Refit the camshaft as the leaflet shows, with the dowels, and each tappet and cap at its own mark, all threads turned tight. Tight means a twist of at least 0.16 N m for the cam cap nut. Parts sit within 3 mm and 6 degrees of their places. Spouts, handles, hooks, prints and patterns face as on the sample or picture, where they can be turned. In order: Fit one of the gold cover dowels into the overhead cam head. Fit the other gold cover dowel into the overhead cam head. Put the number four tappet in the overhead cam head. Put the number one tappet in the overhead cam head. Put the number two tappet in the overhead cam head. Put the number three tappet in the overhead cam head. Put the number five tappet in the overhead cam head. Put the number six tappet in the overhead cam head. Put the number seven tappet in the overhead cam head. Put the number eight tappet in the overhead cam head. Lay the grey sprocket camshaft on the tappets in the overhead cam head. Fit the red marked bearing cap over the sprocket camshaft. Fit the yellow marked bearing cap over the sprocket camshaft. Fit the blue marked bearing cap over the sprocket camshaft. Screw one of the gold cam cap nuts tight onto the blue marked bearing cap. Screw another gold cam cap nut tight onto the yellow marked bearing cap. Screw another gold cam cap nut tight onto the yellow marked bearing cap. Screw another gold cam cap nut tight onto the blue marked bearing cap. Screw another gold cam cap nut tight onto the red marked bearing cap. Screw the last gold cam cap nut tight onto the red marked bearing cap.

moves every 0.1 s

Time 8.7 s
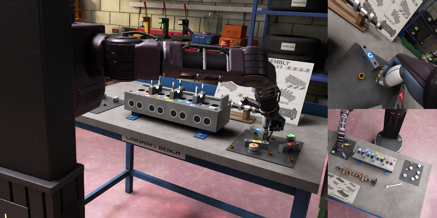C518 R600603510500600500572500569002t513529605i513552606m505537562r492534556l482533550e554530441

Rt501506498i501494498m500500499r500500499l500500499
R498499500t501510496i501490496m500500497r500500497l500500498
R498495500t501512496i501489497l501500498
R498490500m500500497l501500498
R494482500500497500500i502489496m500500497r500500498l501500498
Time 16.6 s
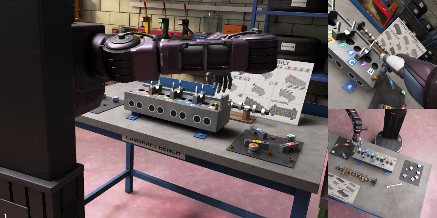C518 R548567518500600500544500590000t544570578i518540577m504548593r490557597l469561587e554520431

Rt486486507i499495479r502475453l513470461
Rt492493503r501498476
Rt498496502i500501496m500500494l500500491
R499500500t499498501m500501496r500500498
R498505500r500500499
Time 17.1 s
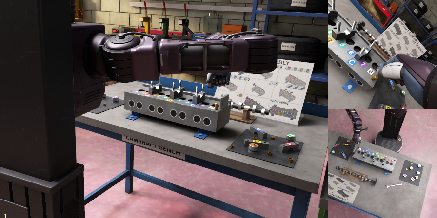C518 R548567518500600500544500590000t529556586i517535554m504533555r492532550l481531547e554520431

R498512500m500501498l500501499e500500500
R498519500
R499523500
R499524500
R499521500
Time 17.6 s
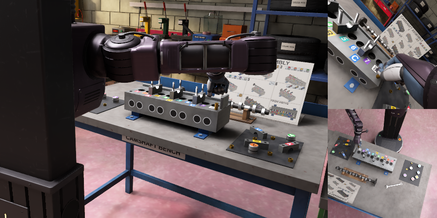C518 R548575518500600500544500590000t529555586i517535554m504534553r492532549l481532546e554522432

R499517500
R499513500
R499510499
R499507499
R499506500
